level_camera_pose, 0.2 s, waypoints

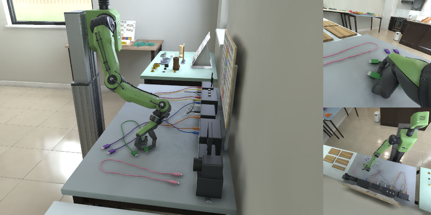R -73 665 1001, 9 91 -40, -98 2 -19, 6, tips 17 32 106, 18 62 108, 6 44 67, -10 40 59. Base. Camera 663, 0 41 91, 100 0 0
R482666500509591460402502481006t500500500i500500500m500500500r500500500 B500500500

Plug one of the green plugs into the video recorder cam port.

R482664500508591460402501482000t503519489i503481488m500500498r500501498
